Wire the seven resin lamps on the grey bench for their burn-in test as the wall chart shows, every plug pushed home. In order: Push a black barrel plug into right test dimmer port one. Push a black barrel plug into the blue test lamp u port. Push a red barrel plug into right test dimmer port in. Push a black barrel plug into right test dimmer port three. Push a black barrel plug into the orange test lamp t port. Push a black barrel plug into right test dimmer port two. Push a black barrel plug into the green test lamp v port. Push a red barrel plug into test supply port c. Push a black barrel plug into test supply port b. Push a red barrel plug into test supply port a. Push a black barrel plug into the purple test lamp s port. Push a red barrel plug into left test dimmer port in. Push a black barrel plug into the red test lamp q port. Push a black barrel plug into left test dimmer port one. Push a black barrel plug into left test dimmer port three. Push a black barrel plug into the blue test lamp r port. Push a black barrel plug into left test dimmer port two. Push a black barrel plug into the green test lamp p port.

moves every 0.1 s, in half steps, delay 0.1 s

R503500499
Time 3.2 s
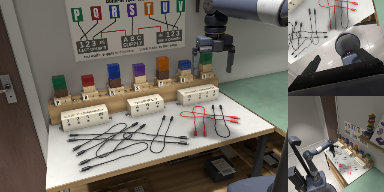C526 R556576448500600501600500507110e599514376

E490498
E464494
R500498500 E433488
E411484
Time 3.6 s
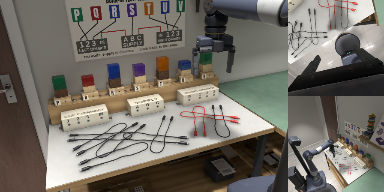C526 R556576448500600501600500507110e599514376

E407483
E426487
hold
hold
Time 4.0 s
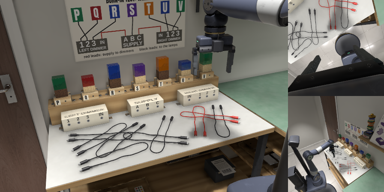C526 R556576448500600501600500507110e599514376

hold
hold
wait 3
B502500504
B510500517
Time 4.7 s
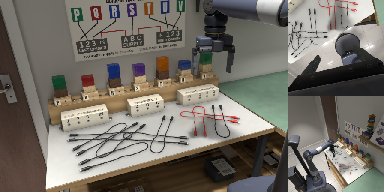C526 R556576448500600501600500507110e599514376

R502500500 B520501534
B530502549
B535502559
B535502560
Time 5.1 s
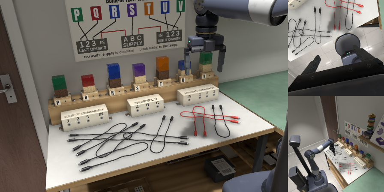C526 R544576452500600501598500519110e594514387

B530502552
B524502541
B512501522
hold
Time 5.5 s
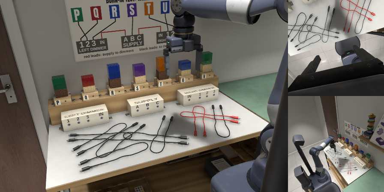C526 R529576455500600500595500532110e589514395

hold
hold
hold
hold
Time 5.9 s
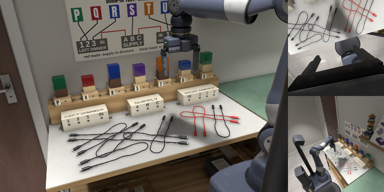C526 R528576454500600501594500533110e589514395

R503510499e500510500
R503524499e500526500
R502538501e500538500
R502550501e500542500
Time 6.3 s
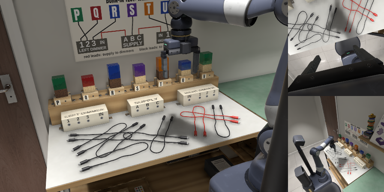C526 R528580454500600500595500533110e589519395

R502550501e500542500
R500544500e500542500
R500540500e500542500
R502540501e500542500
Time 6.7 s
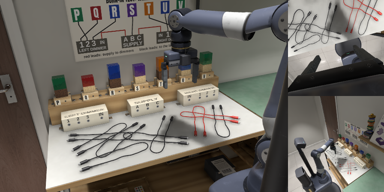C526 R528590454500600501595500533110e589528395

R503538499e500540500
R503534499e500540500
R502522501e500536500
R502506501
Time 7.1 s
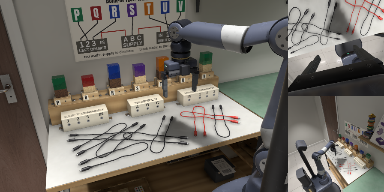C526 R528599454500600500595500533110e589537395

hold
hold
hold
hold
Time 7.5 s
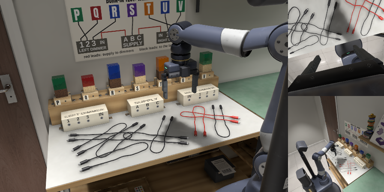C526 R528599454500600501595500533110e589537395

R520508509504500501475
R541514523508500503460
R562520534511500504460
R577526541513500505460
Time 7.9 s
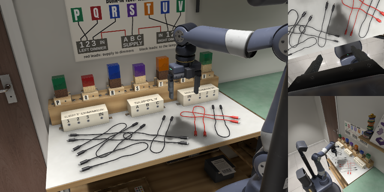C526 R536602458498600505595500533087e592537392

R587528547515500505460
R592530551517500506460
R592532551520500505460
R593532549520500505464
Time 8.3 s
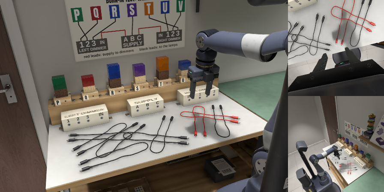C526 R555608469494598517594500533051e597537385

R592530551517500506500
R594532552517500506500
R592532551518502504500
R589530550518502504500
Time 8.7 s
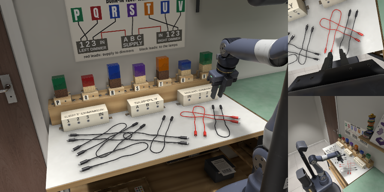C526 R575615480489595529595501533024e595537383

R583528548516500503500
R573524540514500503500
R552518528511500504500
R532510517508500503500
